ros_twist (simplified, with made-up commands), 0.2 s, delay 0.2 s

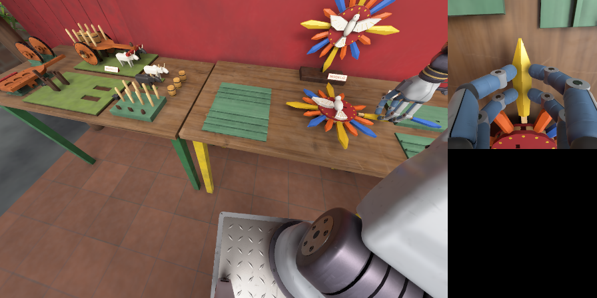R 799 -380 898, 0 0 -100, -99 15 -1, 14, tips 18 -14 145, 18 16 145, -18 14 145, -18 -14 146. Base. Camera 306 197 1299, 56 6 -83, 10 -100 0

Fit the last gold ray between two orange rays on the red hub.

twist: {linear: {x: 0.004, y: 0.024, z: 0.001}, angular: {x: 0.00, y: 0.00, z: 0.00}}
gripper: {position: 0.000}
thumb: {thumb_x: 0.000, thumb_y: 0.000, thumb_z: 0.000}
index: {index_x: 0.000, index_y: 0.000, index_z: 0.000}
middle: {middle_x: 0.000, middle_y: 0.000, middle_z: 0.000}
ring: {ring_x: 0.000, ring_y: 0.000, ring_z: 0.000}
cmd_vel: {linear: {x: 0.000, y: 0.000}, angular: {z: 0.00}}
